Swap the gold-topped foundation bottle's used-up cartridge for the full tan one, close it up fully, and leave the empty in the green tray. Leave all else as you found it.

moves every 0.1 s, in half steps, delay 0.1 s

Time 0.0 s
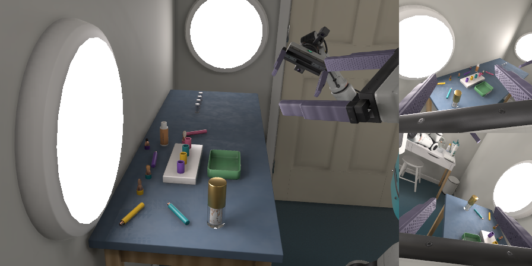C523 R573579524463529412411463525128e647616581 L545545405438525575566465566128e597601340

hold
B501500504
B503500515
B505500530
R499500498 L500500497 B507500544
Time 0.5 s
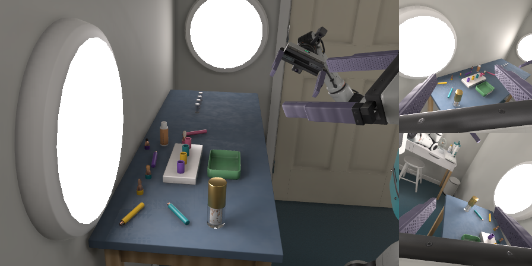C523 R569579521467529410410463521128e640616580 L547545401435525572563465569128e602601337

B509501555
R499500498 B511501564
B512501570
R499500498 B513500572
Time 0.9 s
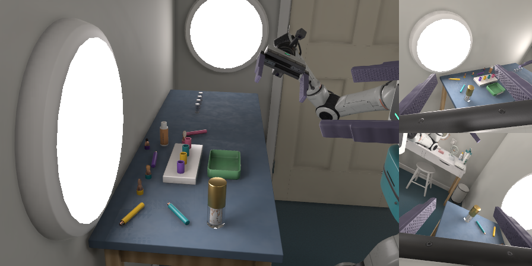C523 R554579503484529406407463504128e613616575 L555545381423525558549465580128e621601329

L502500499 B512500571
B511501566
B510501558
B509501548
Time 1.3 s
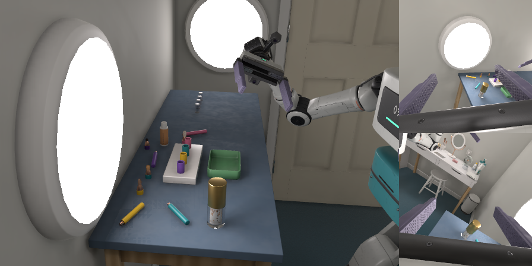C523 R543579481504529404408463485128e586616564 L569545362413525542532464588128e643601324

L497500503 B506500536
R501500502 B503500522
hold
R501500504 L500500503
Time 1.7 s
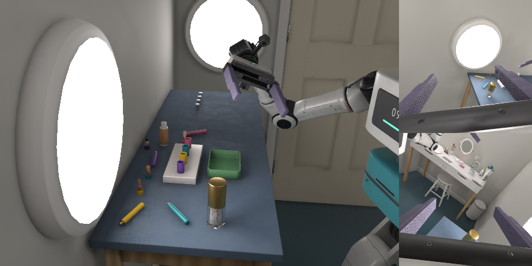C523 R540579473511529405410463478128e577616558 L574545355410525535525465590128e652601324

hold
hold
hold
R496504495503506497460 L494510508498502501460
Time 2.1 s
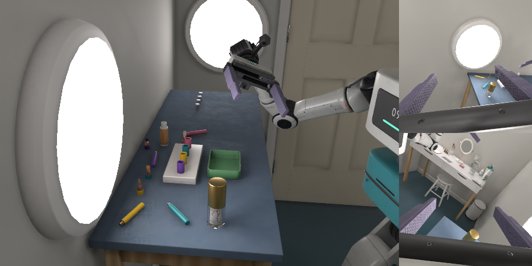C523 R540579473510529405410463479128e577616559 L574545356410525535525465590128e651601324

R492510491506512495460 L486520520497506500460
R484520485509520489460 L478534533496510501460
R477528480514530485500 L470546545494514502500
R472536474518538481471 L464558556493516501500
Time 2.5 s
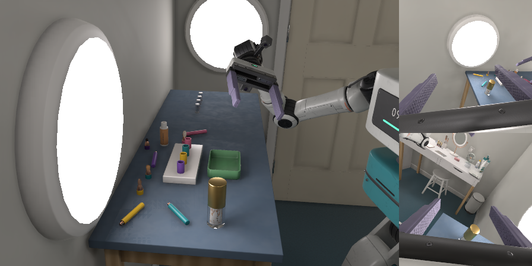C523 R537583470498536407405471490088e579615561 L569552363412525541532468589107e651606325

R471540470520542477500 L458564564491518502478
R469542471521546476500 L455568566491520502500
R469542471523546477500 L455570566491520502500
R471542473523546477500 L457570567490520504500
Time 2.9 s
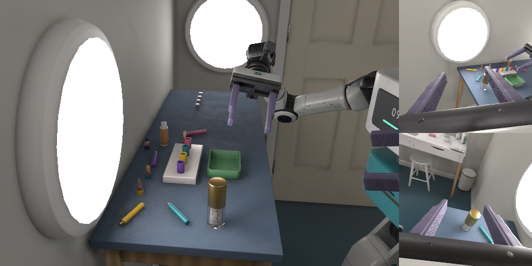C523 R530592464477553418403487519080e576610562 L559567377419528551545474586085e650613328

R472542474521546476500 L457570567490520504500
R472542474521546476500e456474450 L455572566491520502500
R472542474521546476500 L455572566491520502500
R475542474520546477500 L456570565490520504500
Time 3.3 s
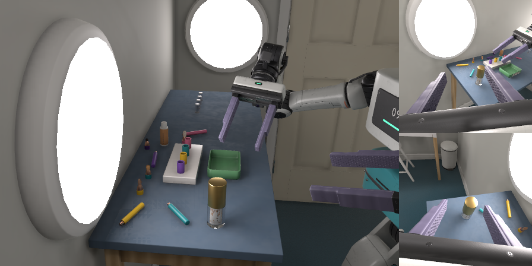C523 R524601458463570439413498550080e567604552 L550582392427530561558481579085e650613328

R477540477521544479500 L456570565490520504500
R479536479520540480500 L455570564491520502500
R483530480517534483500 L453570562491518502500
R489522488512524487500 L453570562490518504500
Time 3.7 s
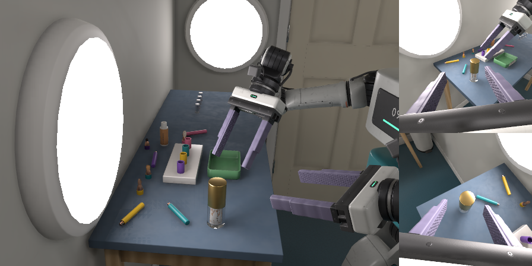C523 R520609453460583463432500573080e560597537 L540598406436533569570488571085e641610327

R493514492506516492500e490482477 L455570564490520504500
R497506497503508497500e496488495 L453572565491520502500
L453572565490518501500
R500500500 L456572565489518502500
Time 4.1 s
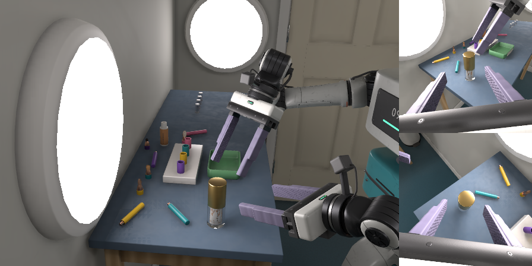C523 R519611452460586469438499578080e558595534 L530613420446537576580494560085e625620335

L456570562490518504500
L461562556491518502500
L469552546493514501500
L477538534494510502500
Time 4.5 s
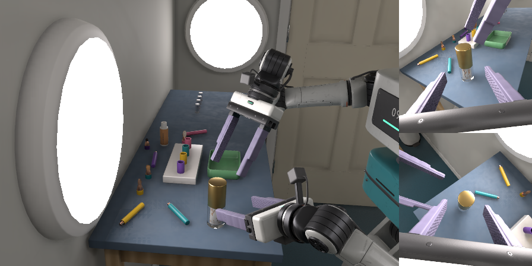C523 R519611452460586469438499578080e558595534 L522627433456541580587499549085e613626346

L484526522496506501500
L492514509
L497504503
hold
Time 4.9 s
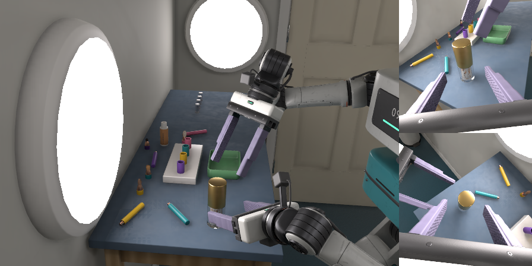C523 R519611452460586468438499578080e558595534 L520630436458542580589500546085e610627349

hold
R497508497500500500488 L495504507500500500485
R492518494 L492512515
R486530491 L486522526
R481540487499500498500 L481528536
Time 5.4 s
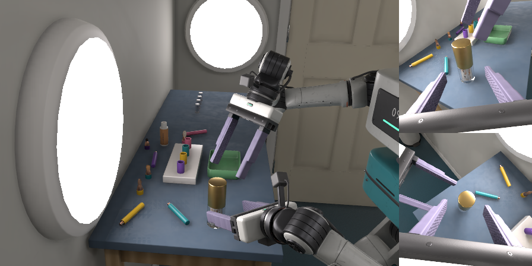C523 R518613451460586469438499578069e559597534 L518632438458542580589500546079e609629351

R480544486 L479530540
R480544486 L479532540
R481544485 L479530540
R481540487 L482528537
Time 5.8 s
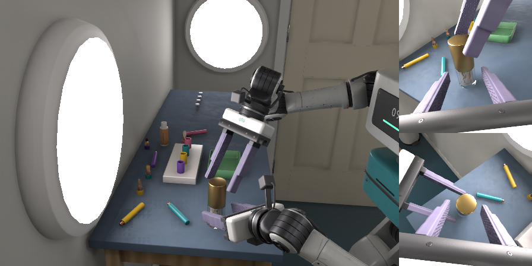C523 R513623448461586468438500578068e559601532 L514639447458542580589500546070e604631358

R486530491 L486520526
R491516492 L490514516
R496508495
L500502503
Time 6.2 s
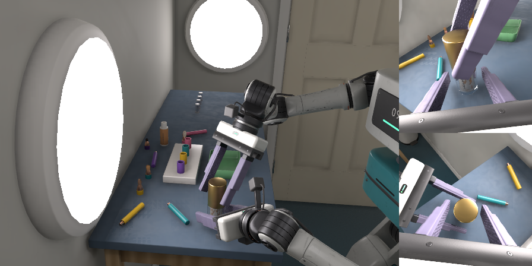C523 R511629446460586468438500578068e560603531 L511643452458542580589500546070e603632362

L500500500
R501500502500500500460 L500500500500500500460
R500500500500500500460 L500500500500500500460
R500500500500500500460 L500500500500500500460
hold
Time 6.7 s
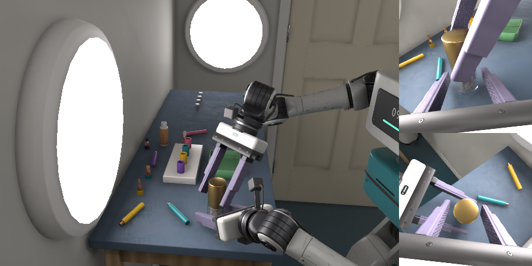C523 R511629446460586468438500578060e560603532 L511643452458542580589500546070e603632362

R500498500500500500460 L500500500500500500460
R502500499500500500490 L499500498500500500460
R502498499500500500490 L499500498498500501490
R502498499500500500490 L500500500498500501490
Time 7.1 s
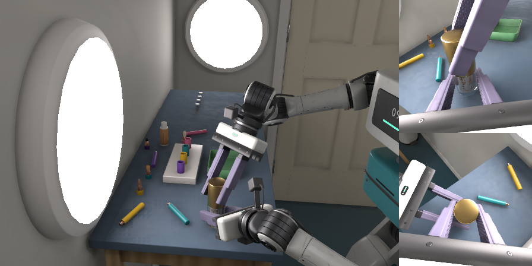C523 R511629446460586468438500578043e560603531 L511643452458542580589500546043e603632362

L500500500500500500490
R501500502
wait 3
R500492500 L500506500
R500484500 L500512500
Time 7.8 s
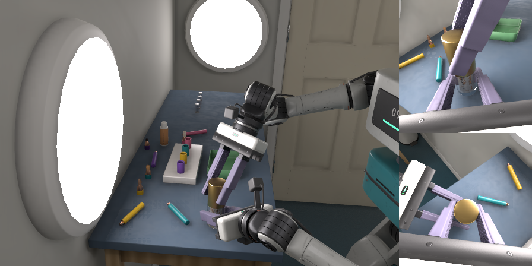C523 R511629446460586468438500578043e560603532 L511643452458542580589500546043e603632362

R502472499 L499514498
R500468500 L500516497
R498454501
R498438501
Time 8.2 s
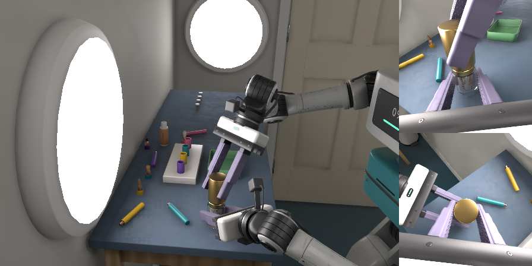C523 R511622446460586468438500578044e558598530 L511643452458541581589500546043e603633362

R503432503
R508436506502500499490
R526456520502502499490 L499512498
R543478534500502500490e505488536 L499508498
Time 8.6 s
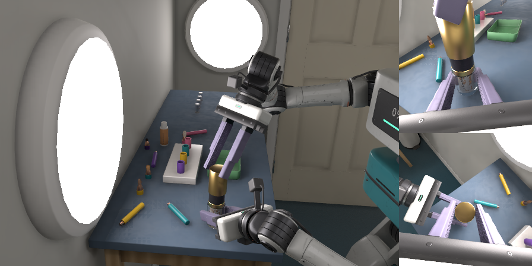C523 R513608447460586468438500578043e557591530 L511643452458541581589500546043e603633362

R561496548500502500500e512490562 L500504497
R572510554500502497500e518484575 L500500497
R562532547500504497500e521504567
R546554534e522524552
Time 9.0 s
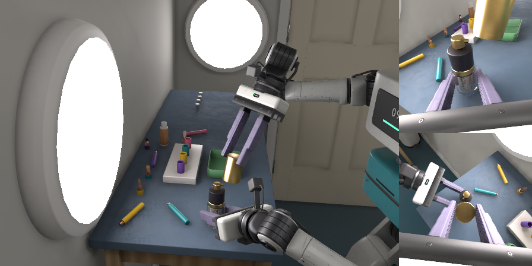C523 R525608457459586469439500580043e560590544 L511643452458542580589500546043e603632362

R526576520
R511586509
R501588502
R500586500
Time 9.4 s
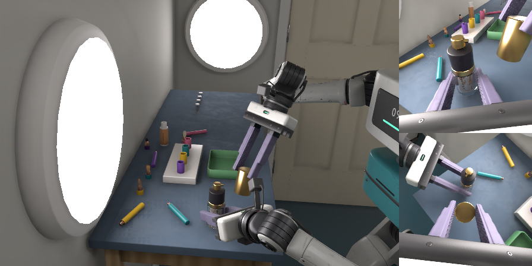C523 R530625461460586469440500580043e565599550 L511643452458542580589500546043e603632362

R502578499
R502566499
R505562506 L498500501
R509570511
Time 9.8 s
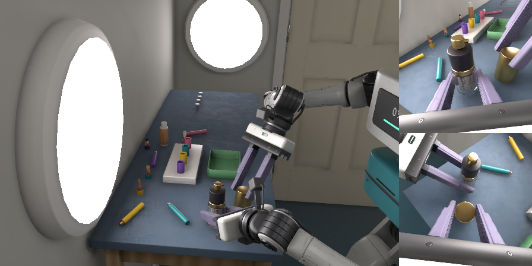C523 R529635460456584467440500580043e568605552 L511643452458542580589500546043e603632362

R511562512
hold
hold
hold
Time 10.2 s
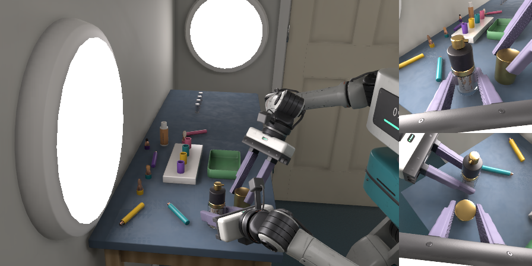C523 R529637459455583466440500580043e568606553 L511643452458542580589500546043e603632362

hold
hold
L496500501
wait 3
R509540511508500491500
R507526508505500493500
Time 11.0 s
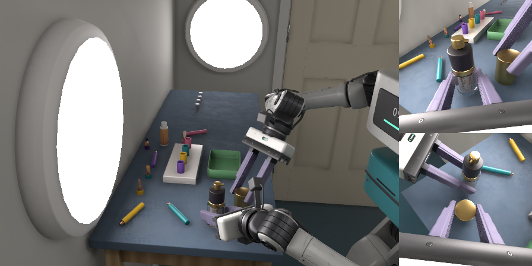C523 R529637459455583466440500580043e568606553 L511643452458542580589500546043e602632362

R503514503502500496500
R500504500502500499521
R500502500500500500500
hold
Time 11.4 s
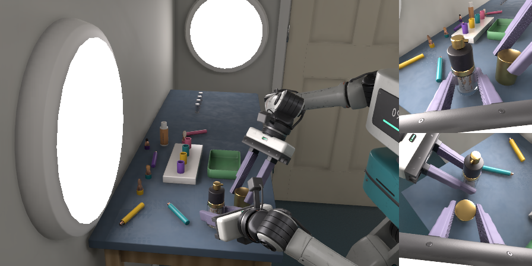C523 R529637459455583466440500580043e568606553 L511643452458542580589500546043e602632362

hold
hold
hold
hold
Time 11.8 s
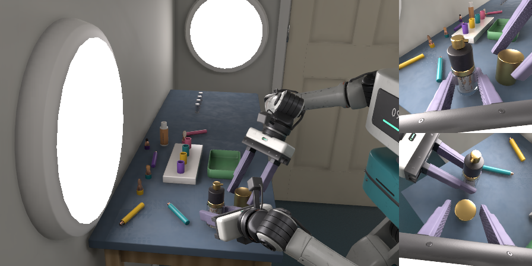C523 R529637459455583466440500580064e568606553 L511643452458542580589500546043e602632362

hold
R500488500
R500474500500502500500
R499454498500506497500
R496438498502516493500
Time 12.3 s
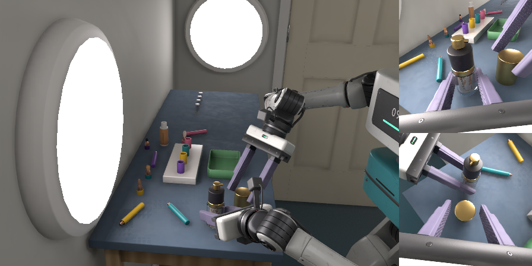C523 R529633459455583466441501580064e566603551 L511643452458542580589500546043e602632362

R492438499504544480500e456446435
R489448499508570469500e450408419
R487458498508584464500e459376417
R486462496507588465500e476366428 Le502500499
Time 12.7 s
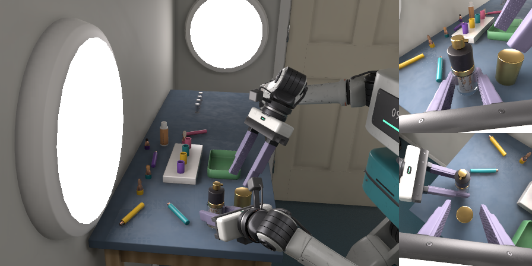C523 R527621459461591486475504597064e557584536 L510643452458542580589500546043e602632362

R481470490501588467500e494376436
R474476483495588470500e504392432
R463484474489590472500e506432428
R457490466486590478492
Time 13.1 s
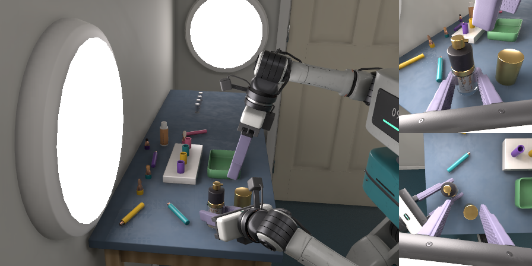C523 R522614456483598506542502591064e557562520 L511643452458542580589500546043e602632362

R457500463486586481500
R463510466487582485500
R473532478491574492500
R485552489495564497500
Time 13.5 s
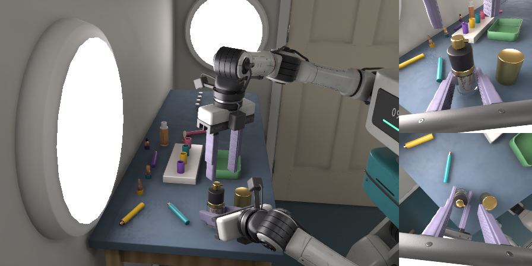C523 R514615448499600501588500548056e558564506 L511643452458542580589500546043e602632362

R493560498497556500500
R499556498498548501500
R500542500500530500500
R498528501500514500500
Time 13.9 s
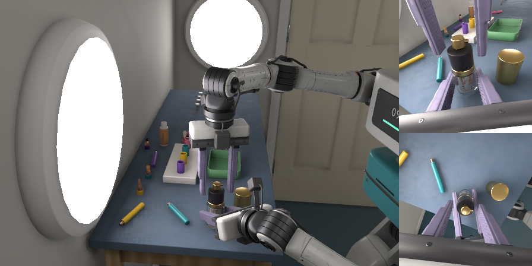C523 R513627448500600500599500510056e557570508 L511643452458542580589500546043e602632362

R500514500
hold
hold
hold
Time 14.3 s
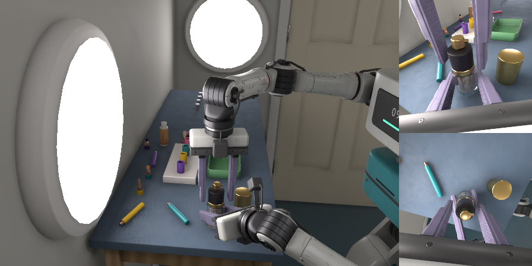C523 R513630448500600500600500507056e556571508 L511643452458542580589500546043e602632362

R500500500500500500460
R500500500500500500460
R500500500500500500460
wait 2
R500500500500498500462
hold
